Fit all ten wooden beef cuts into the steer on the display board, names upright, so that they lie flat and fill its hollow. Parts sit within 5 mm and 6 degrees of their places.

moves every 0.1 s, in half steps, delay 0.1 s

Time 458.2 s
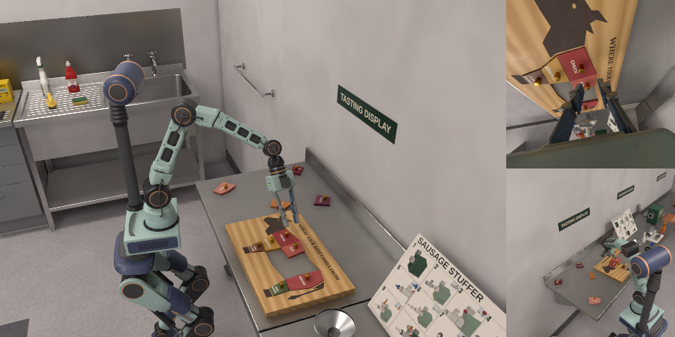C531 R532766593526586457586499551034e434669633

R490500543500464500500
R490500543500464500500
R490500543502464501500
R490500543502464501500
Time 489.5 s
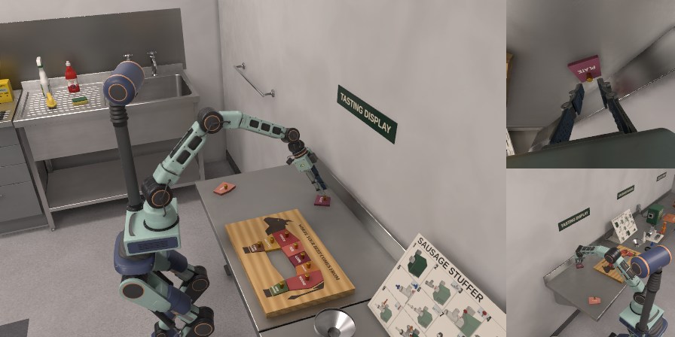C531 R573777659550585482534500594034e458689653

R510528499
R508526498
R504522497
R500512500
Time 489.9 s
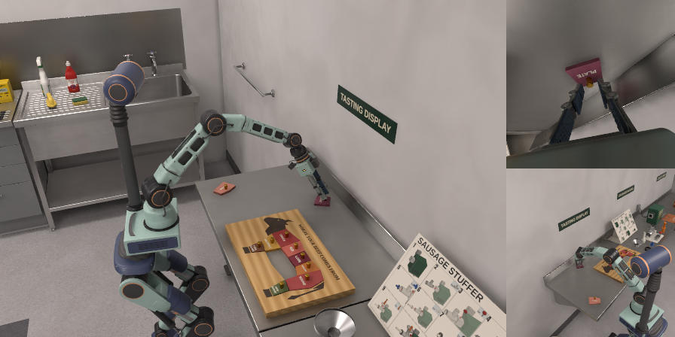C531 R575783658550585482534500594034e460691653

R499506502
hold
hold
R500500500500500500474
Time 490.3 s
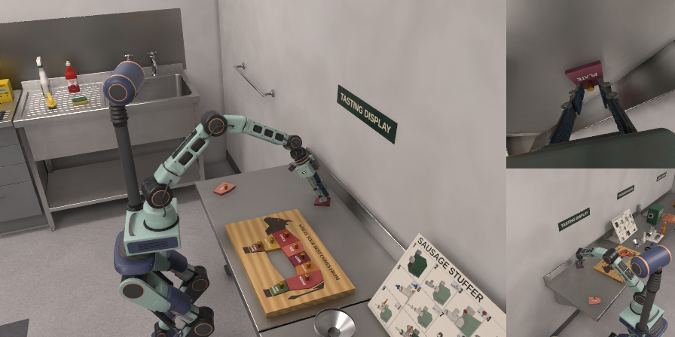C531 R575784659550585482534500594034e461691654

hold
hold
hold
hold
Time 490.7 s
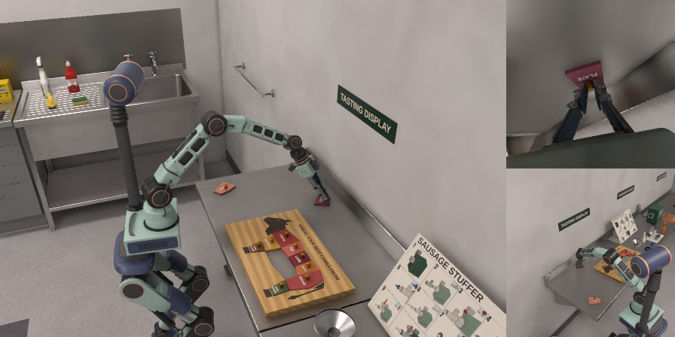C531 R575784658550585482534500594015e461691654

hold
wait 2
R500490500
R499478497
R497462494500498500500
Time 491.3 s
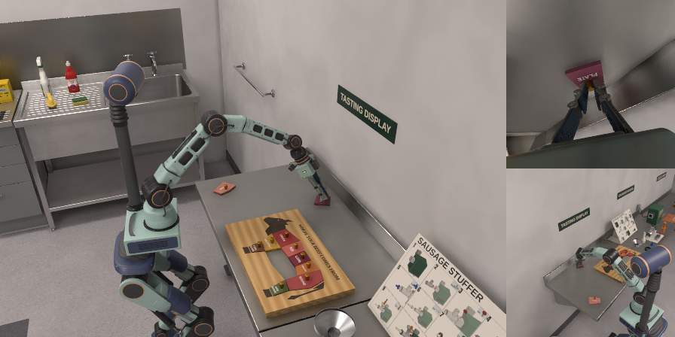C531 R575782658550585482534500594015e460691653

R492452486500496500500
R479444468500494500500
R468440447500490500500
R457446430501488503500
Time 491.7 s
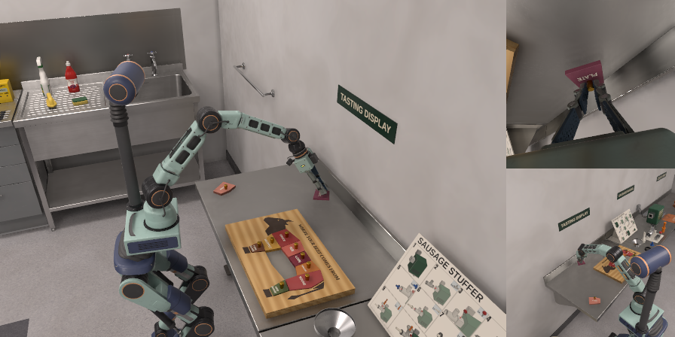C531 R572772653551584484531500595015e456685649

R450458417501486503500
R447474411500484500500
R447488411500484500500
R445496410499482502500
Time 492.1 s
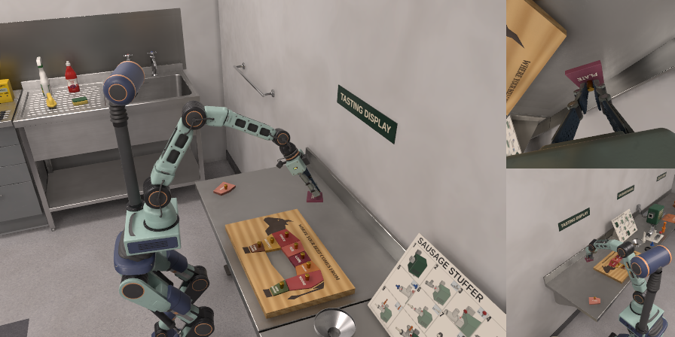C531 R560764632553584491518499598015e441672633

R446500412499482502500
R447500411500484500500
R445500410500484500500
R445500410501482503500
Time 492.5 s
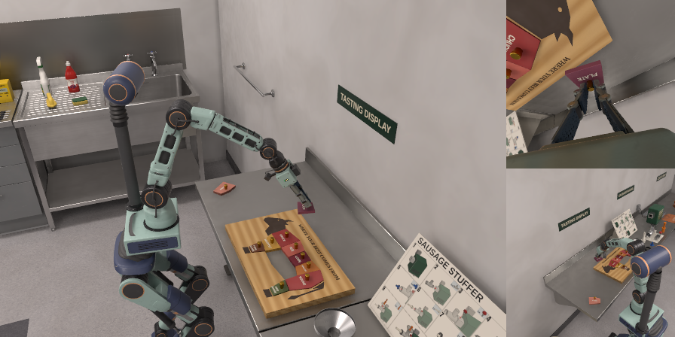C531 R548764613554584498505499600015e430668622

R447498411499482502500
R446500408500482500500
R445500410500482500500
R446502408499482502500
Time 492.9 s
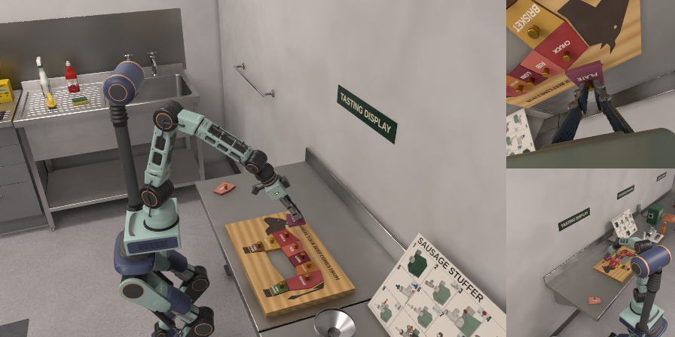C531 R536764593553584505492499600015e423666615

R447508411499482502500
R449518412500484500500
R449528414498484499500
R455534424497486501500
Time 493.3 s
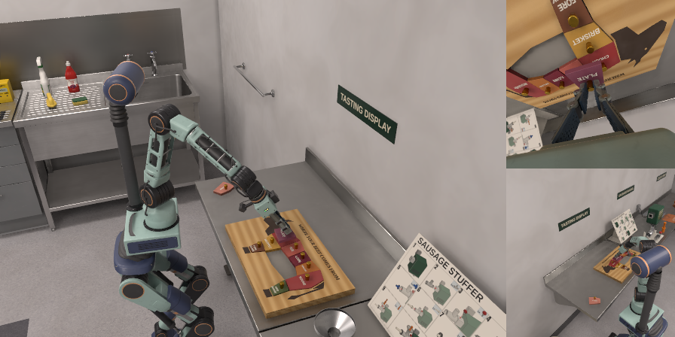C531 R524768573552584512480499598015e422667608

R465532439499488502500
R479528460
R487520479500498500500
R495512493498498499500
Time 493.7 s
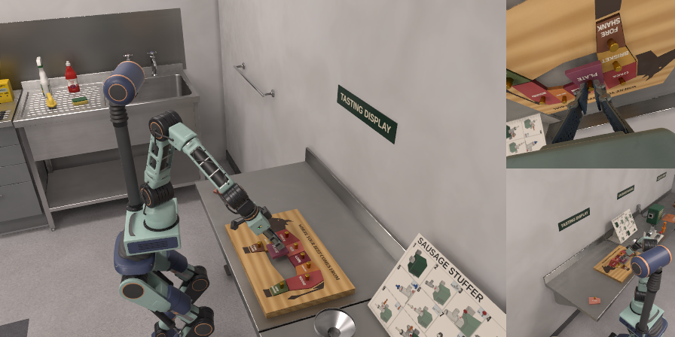C531 R519773564551585515474498597015e424669602

R499506497
R500504500
hold
hold
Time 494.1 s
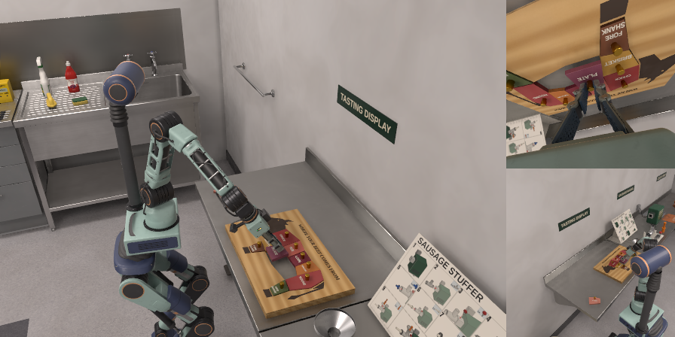C531 R518775564551585515474499596015e424669601

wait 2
R500502500
R500506500
R500510500
R500512500
R500512500
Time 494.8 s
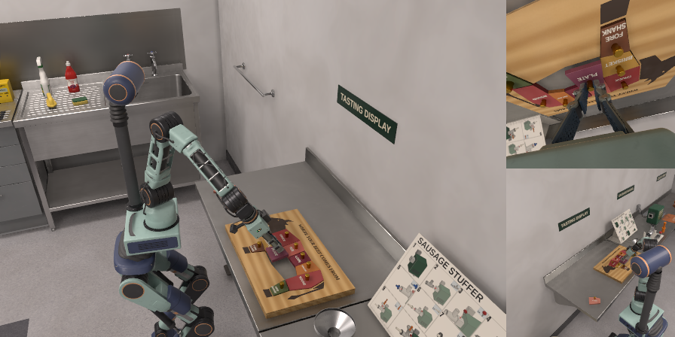C531 R519776564551585515474499596015e425670600

R499512502
R497512501
R497510501500502500500
hold
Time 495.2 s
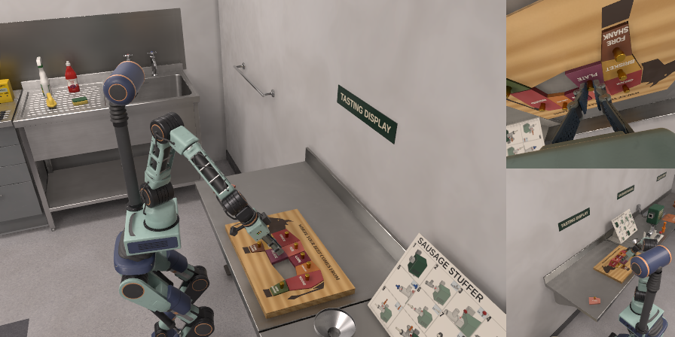C531 R518779564551585515474499597015e425670599

hold
R502500501
hold
R500500500
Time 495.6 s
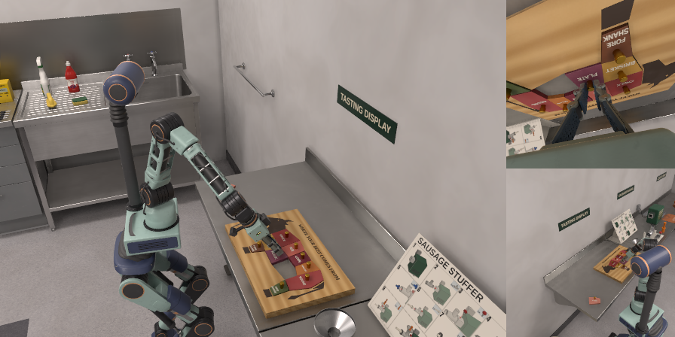C531 R518779564551585514474499597015e425670599

hold
R500500500500500500519
R500500500
hold
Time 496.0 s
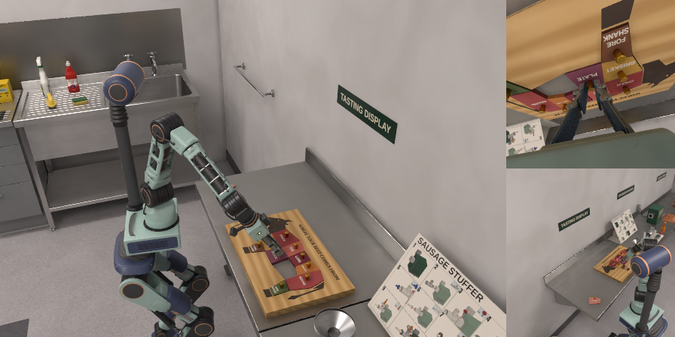C531 R518779564551585514474499597027e425670599

hold
hold
R500492500
R499482502
R500470504499502502500
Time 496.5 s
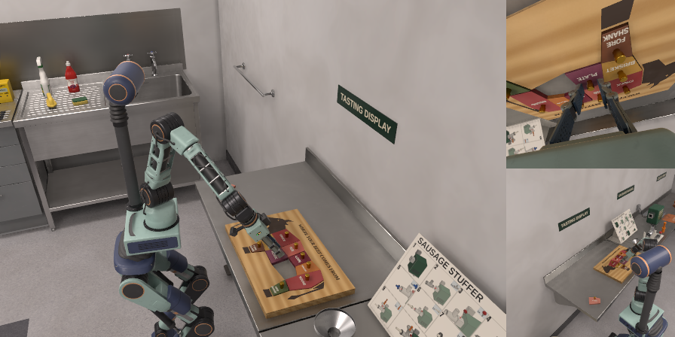C531 R518779564551585514474499597034e425670600

R502462513501504503500
R506456526501510503500
R507458541500516504500
R509468558499522506500
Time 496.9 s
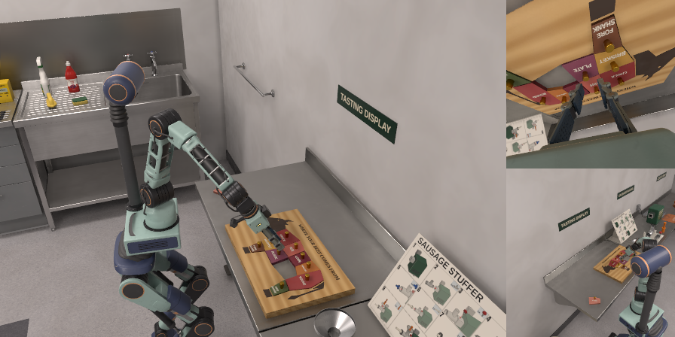C531 R519770568550586511480499598034e421667608

R511478566498526508500
R509488569500528509500
R508496571500530509500
R507500573500530509500
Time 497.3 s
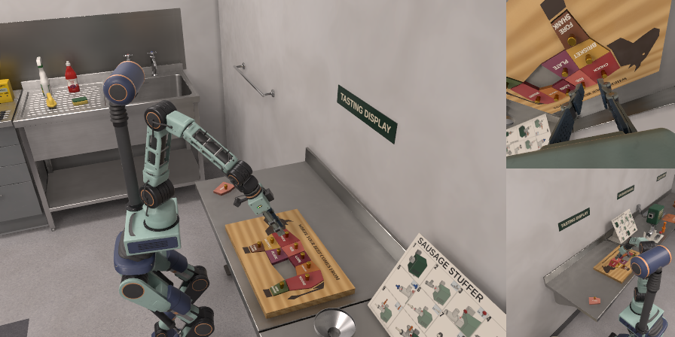C531 R521766582547588501500499600034e417665617

R507500573502530508500
R504500571502530508500
R499500571502530508500
R497500571502530508500
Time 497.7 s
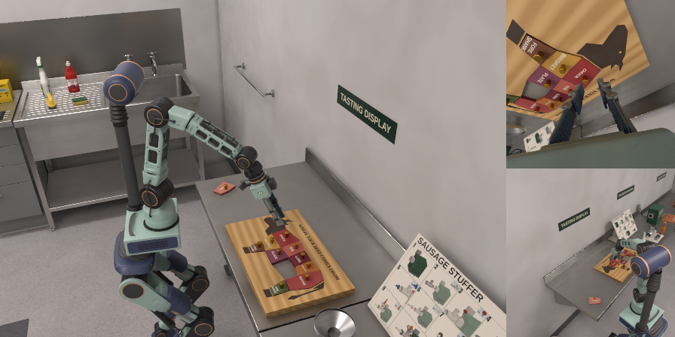C531 R522765598540591491522500598034e416664622

R493500570504530509500
R489500569504530509500
R485500572505530507500
R481500570505530507500
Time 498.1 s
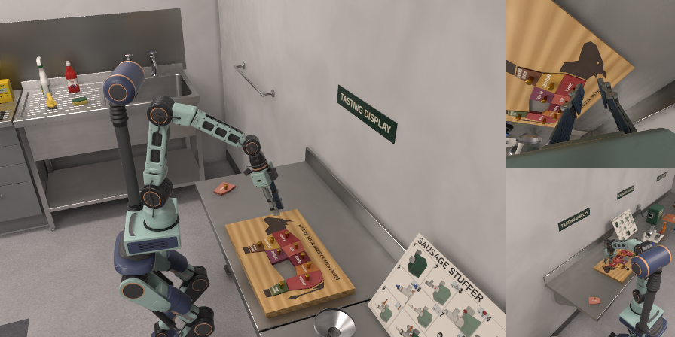C531 R521765612533593486540500592034e417664624

R480500569505530507500
R474500570505530507500
R468500569505528507500
R464500569506524506500
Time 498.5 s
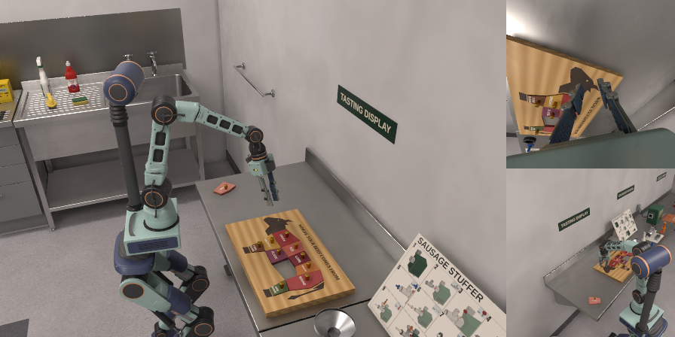C531 R515765629523596482562500578034e419665628

R460500572506522506500
R455500569504516505500
R452500569503510502500
R446500568502506501500
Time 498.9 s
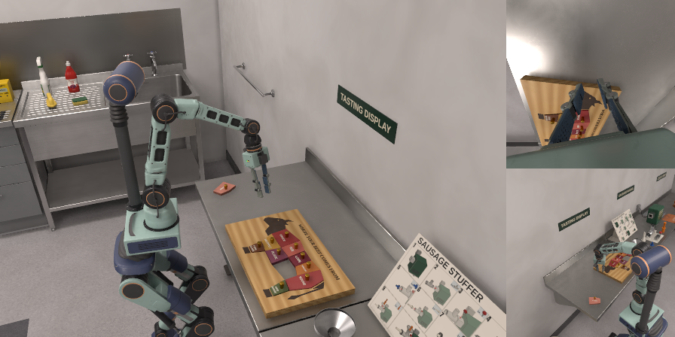C531 R507765643518597482572500569034e417664629

R443500569
R440502570
R436502569
R433502570
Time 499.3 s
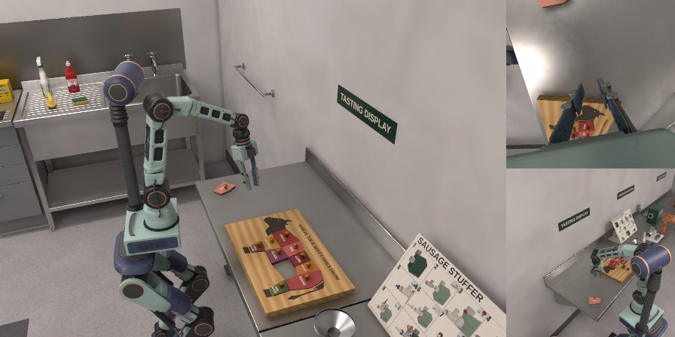C531 R493765660517597482574500567034e410663631

R431506569
R430520568
R428530567
R432534565
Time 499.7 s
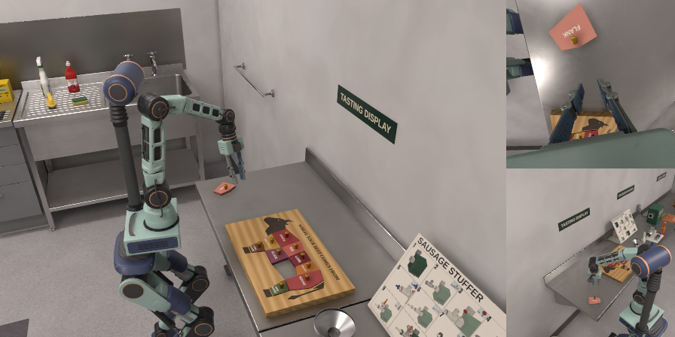C531 R477768675517597482574500567034e408663633

R437534559
R452528544
R467520530
R482512515
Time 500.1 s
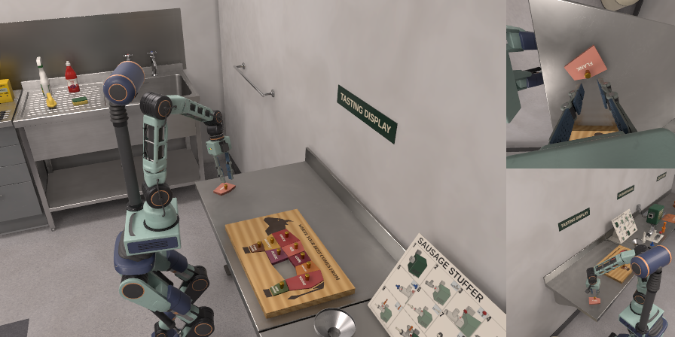C531 R465775687517597482574500567034e411664636

R493508508
hold
hold
hold
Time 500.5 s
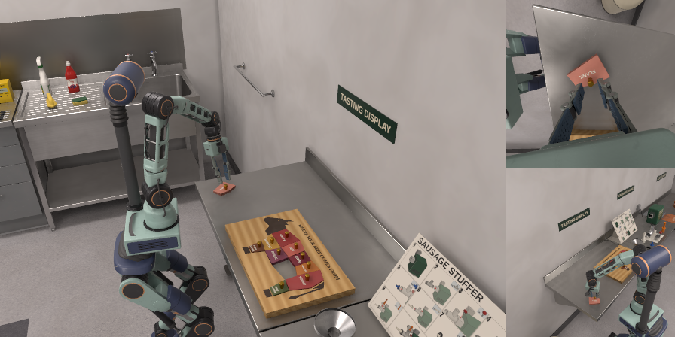C531 R464776688517597482574500567034e411664636

R503508495
R507518492
R508526491
R507530492
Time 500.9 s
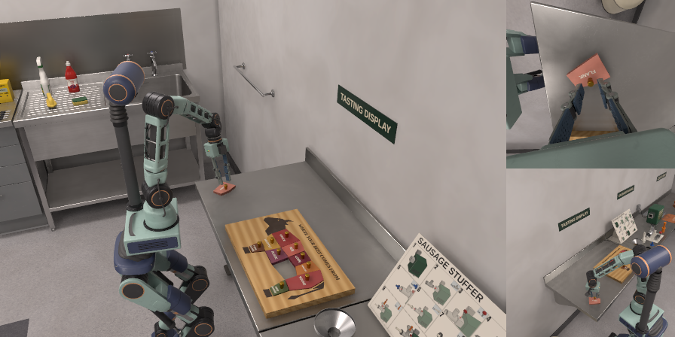C531 R464779687517597482574500568034e413664637

R506528494
R504520497
R501512498
R500508500
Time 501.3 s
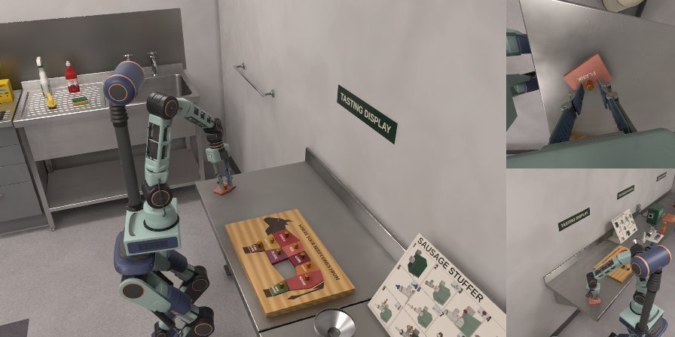C531 R465784686516597482574500568034e416665638

hold
hold
R500498500500500500474
hold
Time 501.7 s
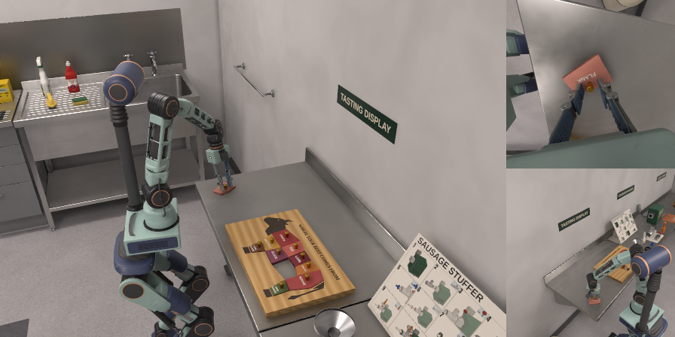C531 R465785686517597482574500567034e416665638

R500500500
hold
hold
hold
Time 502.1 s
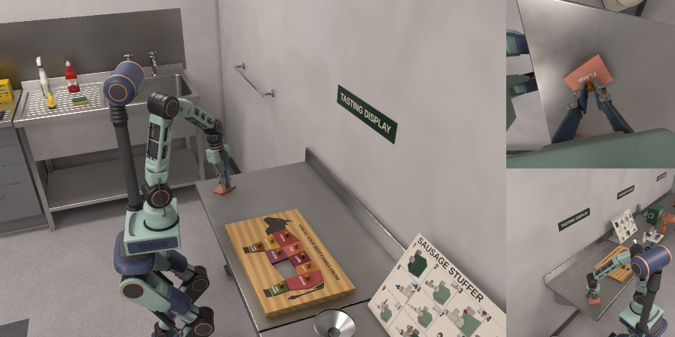C531 R465785686517597482574500567015e416665638

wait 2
R500492500
R501480498
R505464496
R513450489500498500500
